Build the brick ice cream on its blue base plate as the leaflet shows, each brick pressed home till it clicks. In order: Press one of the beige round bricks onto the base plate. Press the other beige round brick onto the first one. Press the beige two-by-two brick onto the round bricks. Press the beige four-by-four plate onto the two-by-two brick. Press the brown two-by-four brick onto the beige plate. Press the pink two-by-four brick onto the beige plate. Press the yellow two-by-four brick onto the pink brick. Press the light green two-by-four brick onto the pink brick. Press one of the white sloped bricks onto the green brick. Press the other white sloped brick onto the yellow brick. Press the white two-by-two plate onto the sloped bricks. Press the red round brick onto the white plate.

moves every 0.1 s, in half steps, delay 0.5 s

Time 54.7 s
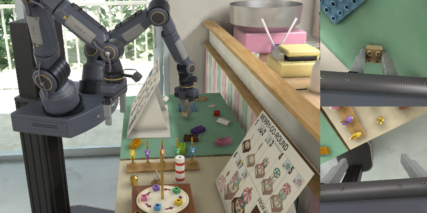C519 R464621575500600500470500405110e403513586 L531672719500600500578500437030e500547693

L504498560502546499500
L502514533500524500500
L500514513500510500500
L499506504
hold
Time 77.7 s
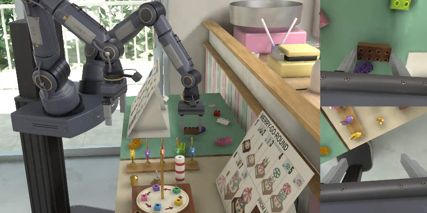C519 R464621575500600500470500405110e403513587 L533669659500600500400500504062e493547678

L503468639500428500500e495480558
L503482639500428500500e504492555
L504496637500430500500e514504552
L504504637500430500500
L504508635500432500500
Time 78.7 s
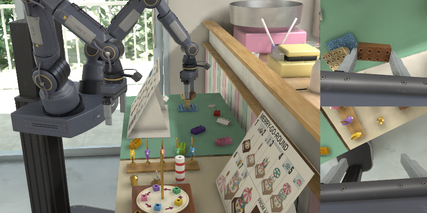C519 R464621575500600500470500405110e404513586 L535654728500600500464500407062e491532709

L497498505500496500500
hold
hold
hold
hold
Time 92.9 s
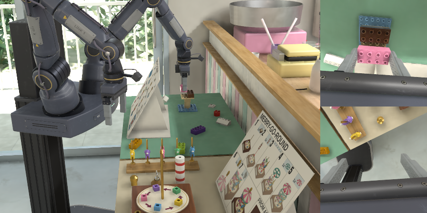C519 R464621576500600500469500405110e404513586 L530652750500600500504500400062e491532719

L500510500
L498508501
L498510501
L498512501
L498514499
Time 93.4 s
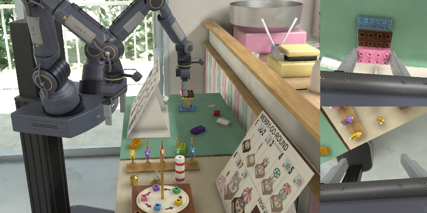C519 R464621576500600500470500405110e403513586 L530657750500600500504500400062e494535720

L496520499
L496524499
L496520499
L496520499
L496520499
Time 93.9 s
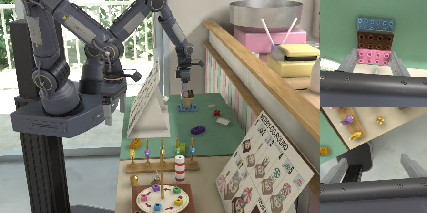C519 R463621575500600500470500405110e403513586 L530659750500600500504500400062e495537721

L496520499
hold
hold
L501500502500500500500
hold
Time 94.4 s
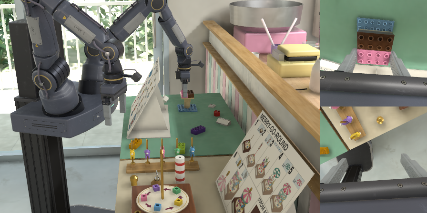C519 R463621575500600500470500405110e404513586 L530660750501600500504500400063e496538721

hold
L496500501
hold
R498500501
hold
hold
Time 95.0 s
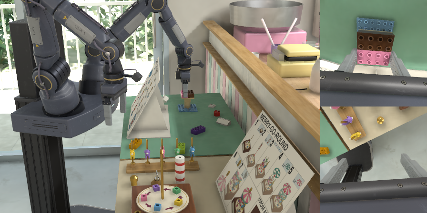C519 R464621575500600500469500405110e404514586 L531660750501600500504500400062e495538721

L496500499500500500511
hold
hold
hold
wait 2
L498488501
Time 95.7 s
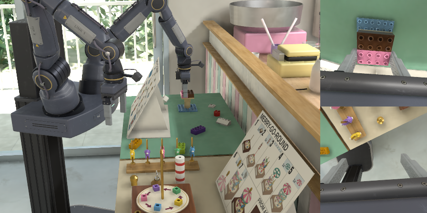C519 R464621576500600500469500405110e404513586 L530660750501600500504500400062e495537721

L498476499
L496462493
L495456485501500502500
L495460462499502502500
L493468437499504502515
L488472412499506504500
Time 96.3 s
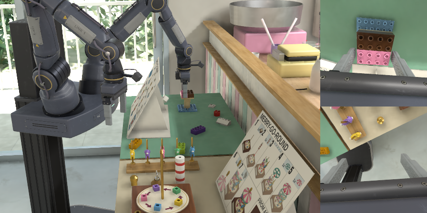C519 R464621576500600500470500405110e404513586 L530660750501600500504500400073e495537721

L485474396501508504500
L482474386501508504500e469480428
L480478387499508504500e468484428
L477480386499508504500
L475484386499508504500
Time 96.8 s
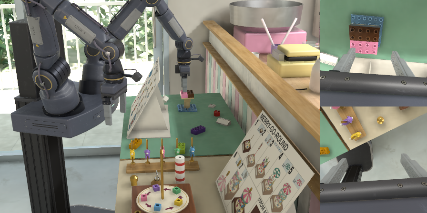C519 R464621576500600500470500405110e404513586 L529650743499600500503500400073e489530716

L476486386499508504500
L474488387499508504500
L474490387501510502500
L472492387501510502500
L469494386499510502500e465508440
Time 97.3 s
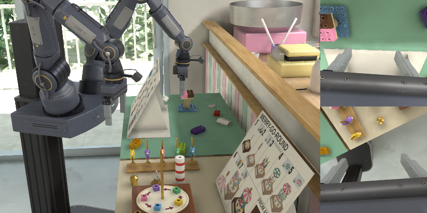C519 R464621575500600500470500405110e404514586 L525644714496600500496500400088e480525698

L468496389499510502500
L463502388499510502500
L460508391499510502500
L458516398498512501500
L455526407500512500500
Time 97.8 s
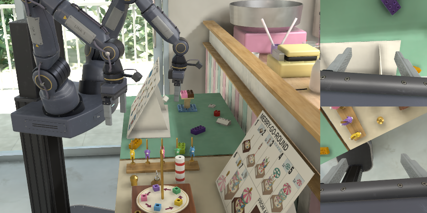C519 R464621575500600500470500405110e404513586 L518641683493600502488501401088e471524683

L449536424500512500500
L442546440498512499500e476524455
L435552459496510495500
L425558475498508494500
L415560490498506492500
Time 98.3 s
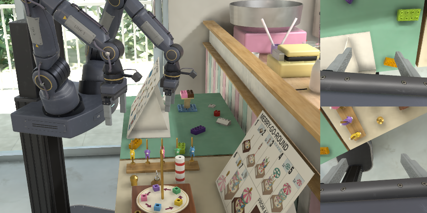C519 R464621575500600500470500405110e403514587 L509643654491600502478500402088e462527669

L409560503496506493500
L418552511496504493500
L429544515496504495500
L450530513
L471516509499502498500
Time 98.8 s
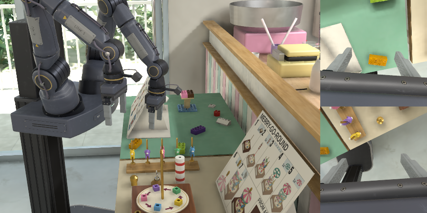C519 R464621575500600500470500405110e404513586 L493656639494600503469501405088e455533658

L485508507
hold
hold
hold
hold
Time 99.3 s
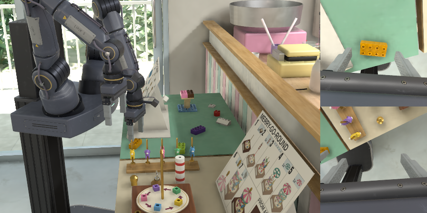C519 R464621575500600500470500405110e404513586 L474668641499600500465500406088e451536653

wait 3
L501510504
L501520504498502499500
L499530502
L499532502500502500460
L499526502500502500460
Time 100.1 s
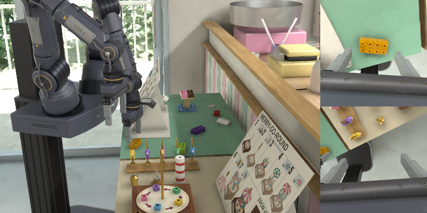C519 R464621575500600500470500405110e404513586 L472670642500600500465500406088e450537653

L499516502500502500460
L499506502500500500460
L498500501500500500460
L498500501500500500490
L499500502500500500490
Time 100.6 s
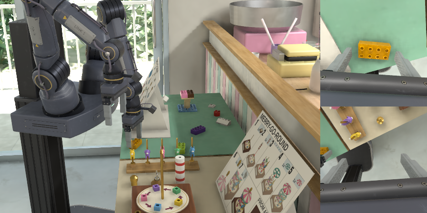C519 R464621575500600500470500405110e404513586 L472676642500600500464500407086e455541651

L501500502500500500490
hold
hold
L499500502
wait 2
L499488502
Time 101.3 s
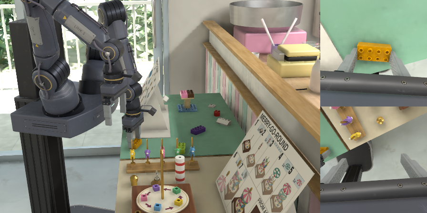C519 R464621575500600500470500405110e404513586 L472677642500600500463500407062e456542650

L502474501
L516452499501506502500
L532436496501510504500
L553422496502516506500
L568416498504522507500e499464536
L580418507504524507500e511470536
L581424517504524507500
L579434532504522505500
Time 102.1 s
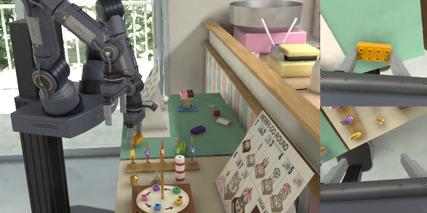C519 R464621575500600500470500405110e404513586 L475670641499600500461500408062e454539652

L577442545503522503500
L571456562502522501500
L570468577502522501500
L567480590500522500500
L562490598500522500500
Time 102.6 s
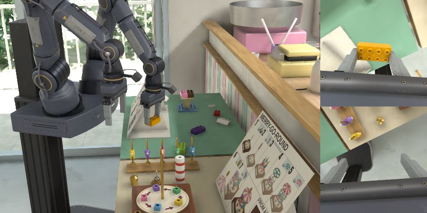C519 R464621575500600500470500405110e404513586 L494650643493600504443500418062e455529662

L551500606499524498500e539496551
L544504610499526498500
L537506612499526496500
L532510611497526497500
L526512613497526497500
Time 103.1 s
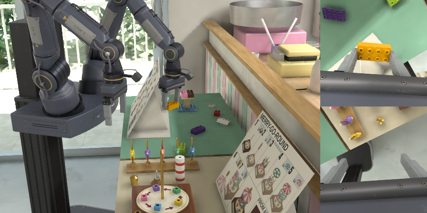C519 R464621575500600500470500405110e404513586 L512641661493600507428499430062e466525676

L522512612498526499500
L521514611498526499500
L520516613497528497500e526508571
L518514614495528497500e522510573
L516514614496528499500
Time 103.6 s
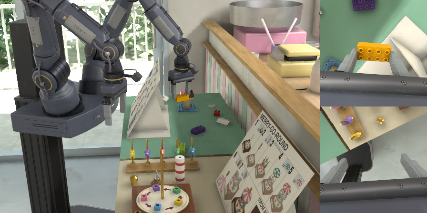C519 R464621575500600500470500405110e404513586 L523643690496600506414500449062e476523692

L518516612498528499500
L517514610497528497500
L513512598495524497500
L511510584496520499500
L507508558498514501500
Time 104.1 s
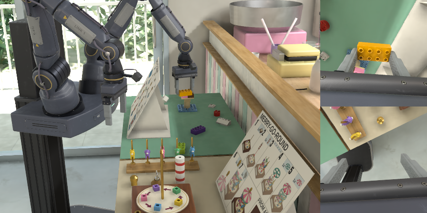C519 R464621575500600500470500405110e404513586 L529647720499600503404500472062e483525712

L502504535500508500500
L500502515
L499498504499502498500
hold
hold
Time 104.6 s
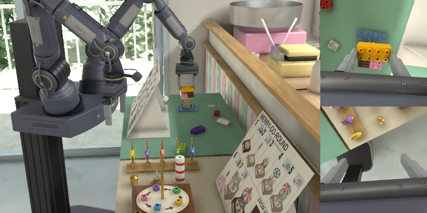C519 R464621576500600500470500405110e404513586 L533651745500600500400500493062e486530731

hold
hold
L498498499
L497498497
hold
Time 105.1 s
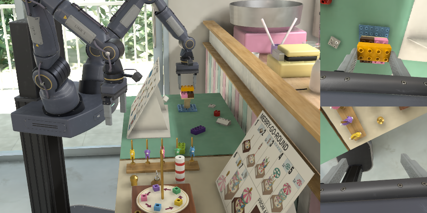C519 R464621576500600500470500405110e404513586 L533651748500600499400500496062e486531734

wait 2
L498504501
L500508500502500501500
L500512500
L498510501
L498510501
L498510501
L498512501
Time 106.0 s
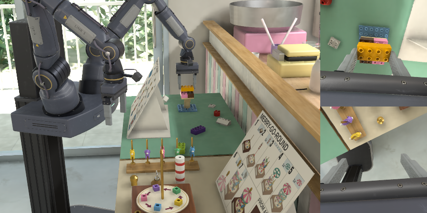C519 R464621576500600500470500405110e404513586 L533651748500600499400500496062e486531734

L496516499
L494520500
L494524500
L492524500499500502500
hold
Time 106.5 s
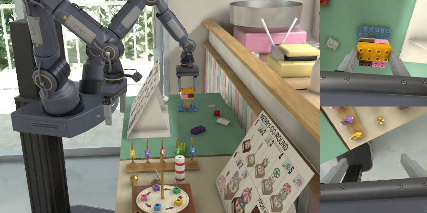C519 R464621576500600500470500405110e404513586 L534654748500600500400500496062e488533734

L492524500
hold
hold
L496512501
L498504501500500500511
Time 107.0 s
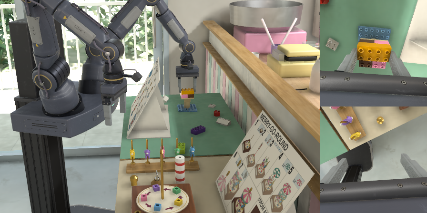C519 R464621575500600500469500405110e404513586 L534655748501600501400501496062e489533734

L498500501
hold
hold
hold
hold
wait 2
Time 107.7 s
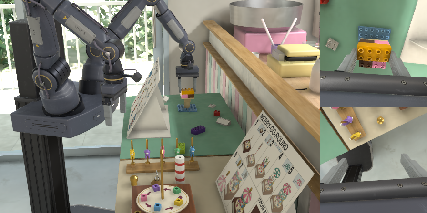C519 R464621575500600500470500405110e404513586 L534655748501600501400501496062e489533734

L497484497
L497470490498498501500
L500464465498488501500e487480471
L501472435500478500515
L501490401500468500500
L502506382500460500500
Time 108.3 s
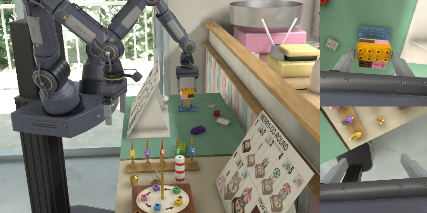C519 R464621576500600500470500405110e404513586 L534655748500600501400501496073e489533734

L498518371501454502500
L497522369500454500500
L494524372500456500500
L494524370500456500500e504520396
L491524369500454500500e498524392
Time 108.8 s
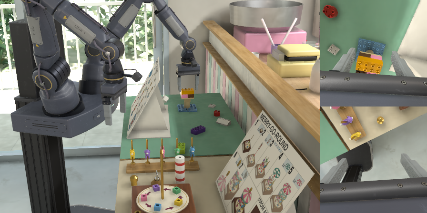C519 R464621576500600500469500405110e404513586 L534649732500600500403500477073e486529725

L488524372498454499500e491526396
L483524371498454499500e485530398
L482524372500456500500
L480524372500456500500
L477526371498454501500
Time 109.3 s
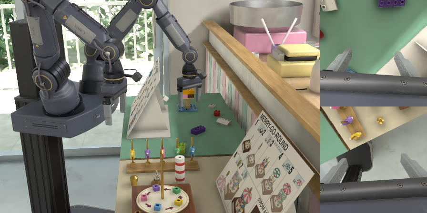C519 R464621575500600500470500405110e403513586 L533656698500600501419500441088e489532701

L474524376498456501500
L473522377500456500500
L471522377499456498500
L473520393498460499500e456550432
L481516424498472501500
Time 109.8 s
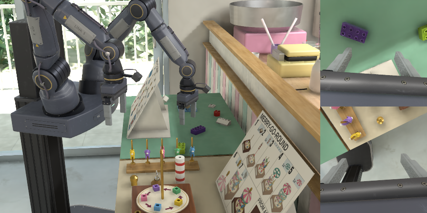C519 R464621575500600500470500405110e404513586 L529662663500600501450501413088e484540673

L489508457498484501500
L495502485
hold
L499498502500500500500
hold
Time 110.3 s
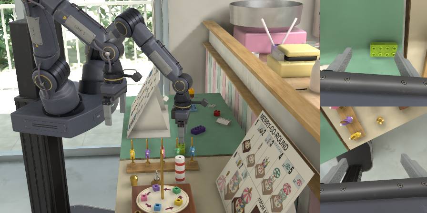C519 R464621575500600500470500405110e404513586 L522668632500600500486500401088e472552652

hold
hold
hold
L499500504
L500500506
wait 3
L498508501
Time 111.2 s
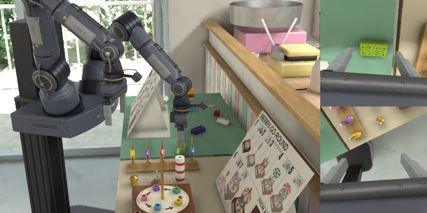C519 R464621575500600500469500405110e404513586 L521669628500600500491500400088e470555648

L498520501
L499530502
L501532502499498498460
L498526501499498498460
L498516501500500500460
L499506502
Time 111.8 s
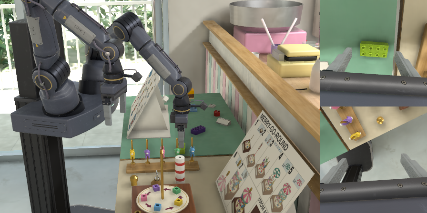C519 R464621575500600500470500405110e404513586 L521671629500600500491500400088e470555649

hold
L499498502500500500460
L499498502500500500460
L499498502500500500490
L499498502500500500490
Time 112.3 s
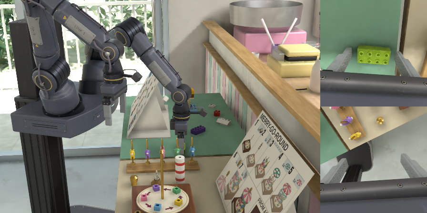C519 R464621575500600500470500405110e404513586 L521677629500600500491500400086e472560647

L500498500500500500490
hold
L499500502
hold
hold
hold
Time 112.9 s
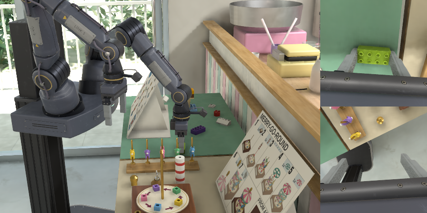C519 R464621575500600500470500405110e404513586 L521677629500600500491500400062e472560647

L499494504
L499488511498502499500
L503476537498512499500
L507464569500524500500
L510456606500534500500
L510454629500540500500
L511456637500544500500e535436588
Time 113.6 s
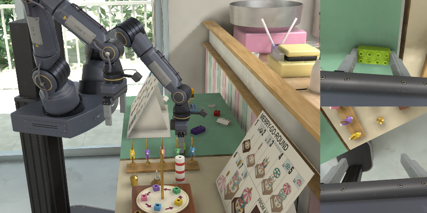C519 R464621575500600500470500405110e404513586 L521677629500600500491500400062e472560647

L512456641502546501500
L512454641502546501500
L512454641502546499500
L511456637500544500500
L511456639500544500500
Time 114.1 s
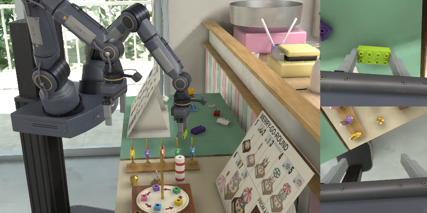C519 R464621575500600500470500405110e404513586 L523668649501600499469499405062e478546661

L513456636502544499500
L512454641502546499500
L512454641502546499500e486478598
L511456637500546500500e483484589
L513460638500546500500
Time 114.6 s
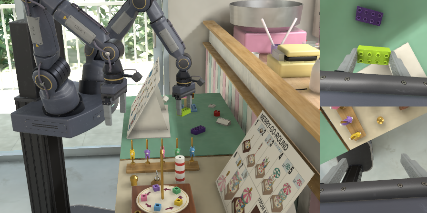C519 R464621575500600500470500405110e404513586 L527657685500600499433500426062e485532689

L513468636500546500500
L511488632502544499500
L510510620502540499500
L507526584502528499500
L503530549500518500500
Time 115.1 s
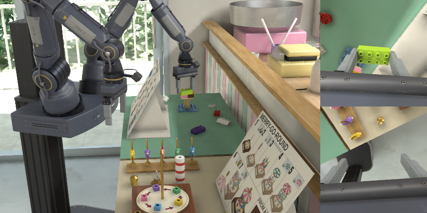C519 R464621575500600500470500405110e404513586 L530645721500600499409500458062e482524716

L500520519
hold
hold
hold
hold
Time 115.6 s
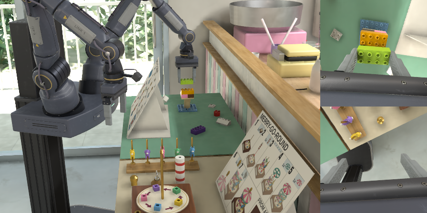C519 R464621576500600500470500405110e404513586 L533644752500600500400500493062e483528734

hold
L499498498
L499498496
hold
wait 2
L498504501501500498500
